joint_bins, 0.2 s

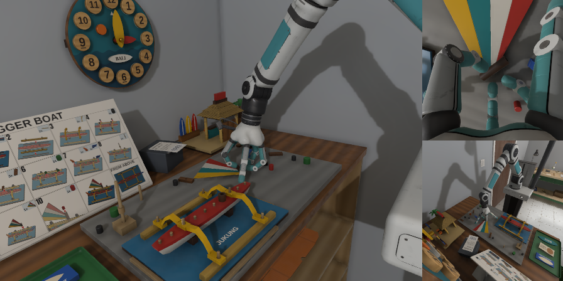R joints 11 35 107 19 34 101, 602 -61 37, 14 16 -98, -60 -77 -21, 31, tips 0 -23 132, 104 -34 137, 13 19 133, -13 19 132, -113 -37 129. Torso joints 661. Base. Camera 119 589 432, 64 -69 -35, -75 -66 -6

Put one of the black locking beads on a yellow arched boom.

131 120 129 125 135 129 51 128 128 128 128 128 128 128 128 128 128 128 128 128 128 128 128 128 128 128
